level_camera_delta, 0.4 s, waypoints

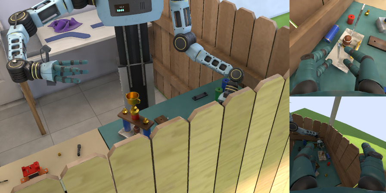R -269 538 843, 100 7 -2, 0 -35 -94, 112, tips 19 -66 131, 19 66 131, -19 66 131, -19 -66 131. L 280 935 964, -40 69 -61, -84 0 54, 29, tips 18 23 131, 19 -23 131, -19 -22 131, -19 23 131. Base. Camera 1035, -5 62 78, 100 8 0

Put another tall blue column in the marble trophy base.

R500500500 L500500500500500500521t500511500i500489500m500489500r500511500 B500500500
